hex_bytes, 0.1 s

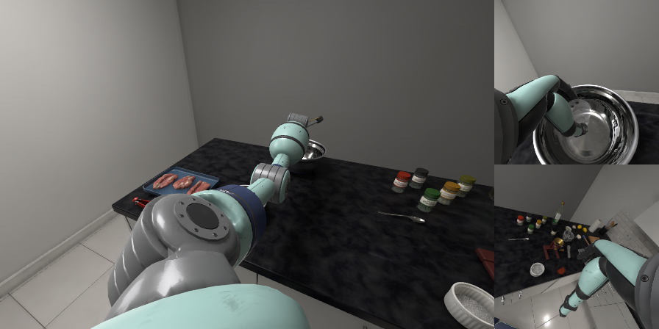R 375 31 60, 0 100 0, 94 0 35, 96, tips 15 -12 123, 21 106 124, 4 106 125, -13 107 122. L 252 381 849, 38 90 22, 18 16 -97, 46, tips 15 -16 124, 21 -76 125, 4 -76 125, -12 -70 121. Camera 531, -1 50 86, 100 1 0

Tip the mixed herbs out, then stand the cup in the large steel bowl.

8008008008008008000008008008008008008008008008008008008007CC81F88B800800800AE1800800800800800800800800800800800800
